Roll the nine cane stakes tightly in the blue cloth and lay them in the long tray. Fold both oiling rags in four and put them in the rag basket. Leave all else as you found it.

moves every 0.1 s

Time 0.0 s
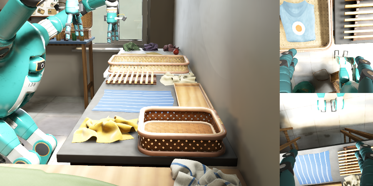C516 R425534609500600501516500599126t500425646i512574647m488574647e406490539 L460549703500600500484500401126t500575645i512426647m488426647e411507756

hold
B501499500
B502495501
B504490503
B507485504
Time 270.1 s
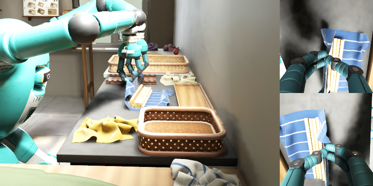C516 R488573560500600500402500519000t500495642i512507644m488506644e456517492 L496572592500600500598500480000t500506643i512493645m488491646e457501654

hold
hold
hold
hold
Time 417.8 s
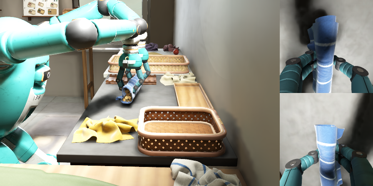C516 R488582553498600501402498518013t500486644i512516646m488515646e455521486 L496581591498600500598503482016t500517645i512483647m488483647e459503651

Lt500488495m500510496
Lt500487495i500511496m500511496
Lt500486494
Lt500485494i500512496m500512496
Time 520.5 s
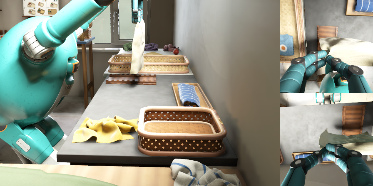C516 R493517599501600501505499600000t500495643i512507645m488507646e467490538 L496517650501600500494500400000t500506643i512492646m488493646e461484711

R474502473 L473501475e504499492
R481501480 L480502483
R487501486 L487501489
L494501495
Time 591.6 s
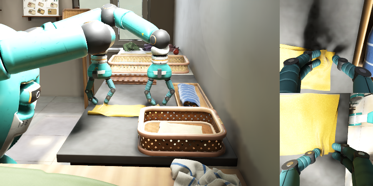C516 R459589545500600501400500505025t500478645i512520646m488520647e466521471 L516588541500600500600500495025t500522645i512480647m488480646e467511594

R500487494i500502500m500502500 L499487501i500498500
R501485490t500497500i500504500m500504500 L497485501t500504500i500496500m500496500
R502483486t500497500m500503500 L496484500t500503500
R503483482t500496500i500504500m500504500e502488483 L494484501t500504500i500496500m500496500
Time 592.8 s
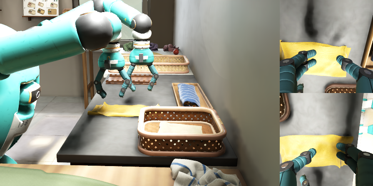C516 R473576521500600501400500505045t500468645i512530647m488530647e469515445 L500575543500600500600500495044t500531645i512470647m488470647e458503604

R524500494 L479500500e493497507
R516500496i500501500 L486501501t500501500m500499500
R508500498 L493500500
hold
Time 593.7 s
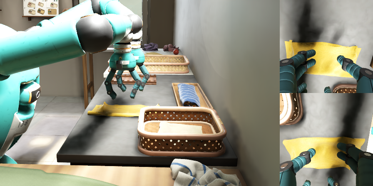C516 R483576518499600500400499506048t500467645i512532647m488532647e470517445 L491576543499600500600501494047t500533645i512468647m488468647e455502606

R504515503500501500500 L495514499500501500500
R505519504501502500500 L493519499500502500500
R504520503e502508504 L493521500500502500500
R503519502500501500500 L494519500500502500500
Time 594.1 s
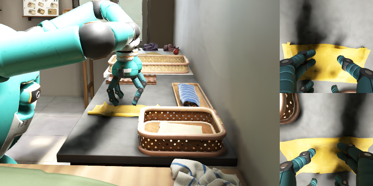C516 R484584519499600501400499508048t500467645i512532647m488532647e471521446 L488583543499600500600501492047t500533645i512468647m488468647e457505606

R502516501 L497516499
R501514500500501500500 L499513499
R501511500 L500511500
R500508500 L499509500
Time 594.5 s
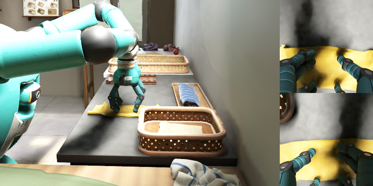C516 R485590520499600500400499509048t500467645i512532647m488532647e471524447 L487589543499600500600501491047t500533645i512468647m488468647e458507606

R500506500 L500506500
R500505500 L500504500
R500503500 L500503500
R500503500 L500503500
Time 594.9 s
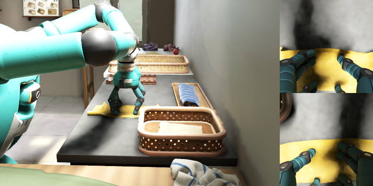C516 R485592520499600500400499509048t500467645i512532647m488532646e471525447 L487591543499600500600501491047t500533645i512468647m488468647e459508606

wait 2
Rt500502500i500498500m500498500 Lt500498500i500502500m500502500
Rt500507499i500495499m500495499 L500503500t500494499i500505499m500505499
Rt500513497i500490498m500490498 Lt500488497i500510498m500509498
Rt500518495i500486497m500486497 Lt500482495i500514497m500514497
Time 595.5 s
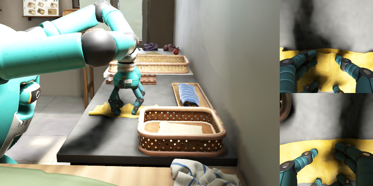C516 R485592520499600501400499509034t500475644i512526645m488526645e471525447 L487592542499600500600501491034t500525644i512474645m488474645e459508606

Rt500516496i500487498m500487498 Lt500484496i500513498m500513498
Rt500511497i500490498m500490498 Lt500488497i500511498m500511498
Rt500504500i500495500m500495500 Lt500495500i500506500m500506500
Rt500500502m500498501 Lt500499501
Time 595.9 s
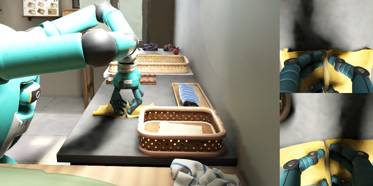C516 R485593520499600500400499509010t500487641i512515644m488515644e471525447 L487592542499600500600501491009t500512641i512485644m488486644e459508606

Rt500496503i500501502m500501502 Lt500504502i500499501m500499501
Rt500492503i500506502m500505502 Lt500508503i500494502m500494502
Rt500490503i500508502m500508502 Lt500511504i500492503m500492503
Rt500490502i500508502m500509502 Lt500510504i500491503m500491503
Rt500491502i500508502m500508502 Lt500509503i500492502m500492502
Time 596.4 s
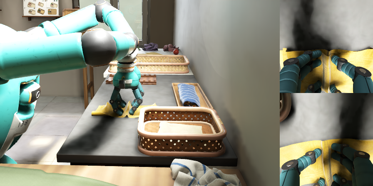C516 R485592520499600501400499509023t500479644i512520645m488520645e471525447 L487591542499600500600501491023t500521644i512481646m488481646e459508606

Rt500497501i500503501m500503501 Lt500505502i500495502m500495501
Rt500504500i500498500m500498500 Lm500497501
Rt500511498i500493499m500493499 Lt500502501i500498501
Rt500515495i500489497m500489497 L500503501t500496499i500502499m500503499
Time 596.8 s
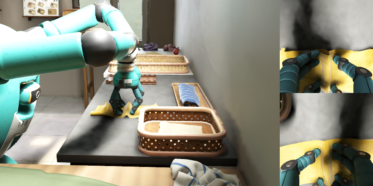C516 R485592520499600501400499509026t500478645i512521646m488521646e471525447 L487591542499600500600501491028t500523645i512478647m488477647e459508606

Rt500513495i500490497m500489497 Lt500492497i500506498m500507498
Rt500506498i500494499m500494499 Lt500487496i500509497m500510497
Rt500500502i500499501m500499501 Lt500488496i500509497m500509497
Rt500496503i500501502m500502502 Lt500493498i500506499m500506499
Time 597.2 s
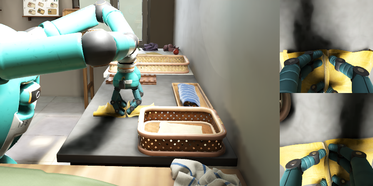C516 R485593520499600500400499509004t500491641i512512644m488511644e471525447 L487592543499600500600501491013t500514643i512484644m488484645e459508606

Lt500498500
Lt500503502i500500501m500500501
Rt500498501m500502501 Li500498502m500499502
Rt500497501i500502501 Lt500504502m500498502
Rm500502501
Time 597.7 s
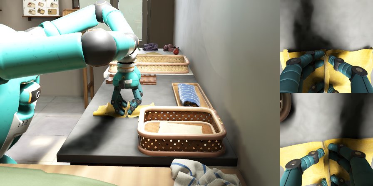C516 R485593520499600500400499509008t500487644i512512645m488512645e471525447 L487592543499600500600501491008t500513643i512487645m488487645e459508606

Rt500497501 L500501500t500503502m500498501
Ri500503501m500503501 Li500498501
Lm500498501
Rt500498501 Lt500502501i500498501
Lt500503501m500498501
Ri500501501m500501501 Lt500502501i500499501m500499501
Rt500501500i500499500m500499500 Lt500499500i500500501m500501500
Rt500507498i500495499m500495499 Lt500495499i500503499m500504499
Rt500511496i500492497m500492497 Lt500493497i500505498m500506498
Rt500511496i500491497m500491497 L500501500t500492497i500506498m500506498
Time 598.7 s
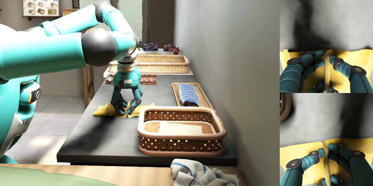C516 R485592520499600500400499509005t500489643i512512645m488511645e471525447 L487592543499600500600501491006t500511644i512487645m488488645e459508606

Rt500510496i500490497m500492497 Lt500489495i500509497m500509496
R500500500t500510496i500491497m500492497 Lm500509497
Lt500490496i500508498
Rm500491497
R500500500t500510495i500491496 Lt500489495i500508497m500509496
L500499500t500488495
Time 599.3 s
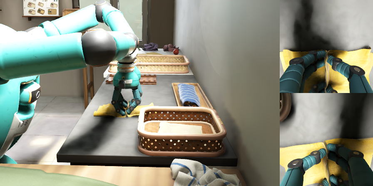C516 R485593520499600500400499509000t500492643i512509645m488509645e471525447 L487592543499600500600501491000t500508643i512491645m488491645e459508606

Rt500511495i500490496 Lm500510496
R500499500
L500499500i500509496
R500499500 Lm500511496
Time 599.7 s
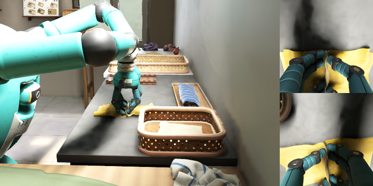C516 R485592520499600500400499509000t500492643i512509645m488509645e471525447 L487591542499600500600501491000t500508643i512491645m488490645e459508606

Rm500491496
Lt500488494
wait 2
R500499500 L500499500
R500497500 L500497500
R500495500 L500495500
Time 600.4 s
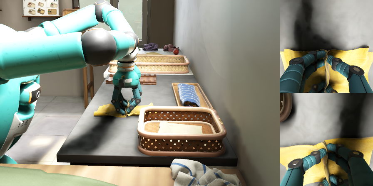C516 R485591520499600500400499509000t500492643i512509645m488509645e471525447 L487590542499600500600501491000t500508643i512491645m488491646e458508606

R500493500 L500493500
R500492500 L500492500e497493500
R500491500 L500491500
R500487500 L500487500
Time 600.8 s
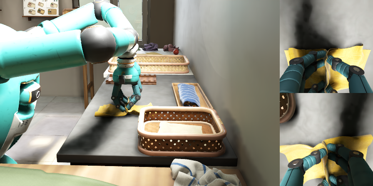C516 R485589520499600500400499509000t500492643i512509645m488509645e471523446 L487588542499600500600501491000t500508643i512491645m488491646e457505606

R500484500 L500484501500500499500
R500482500500500499500 L500482500
R500482500e497487499 L500482500
R500486500 L500485500
